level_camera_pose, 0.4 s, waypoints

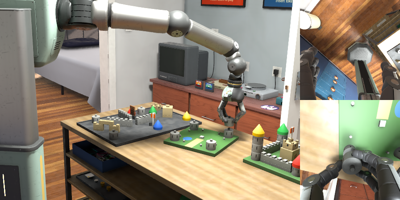R 352 515 1592, -5 100 2, -89 -5 46, 33, tips 0 -23 144, 23 14 144, 0 28 148, -23 16 145. L -682 189 1935, 0 100 0, 99 0 -11, 126, tips 0 76 145, 23 -74 147, 0 -74 147, -23 -74 147. Base. Camera 613, 0 26 96, 100 -1 0
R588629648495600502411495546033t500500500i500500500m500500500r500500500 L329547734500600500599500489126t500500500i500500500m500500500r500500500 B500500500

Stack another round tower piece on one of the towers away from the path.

R588630648496600502411495546018t500522491i500494498m500475492r500493497
